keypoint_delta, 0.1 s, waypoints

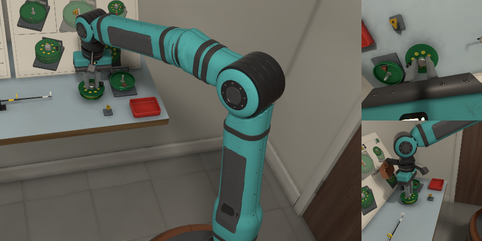R -128 987 1107, 0 100 0, -95 0 -32, 21. Camera 1030, 12 70 70, 99 -16 0

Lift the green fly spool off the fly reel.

R501501500509500503490500497
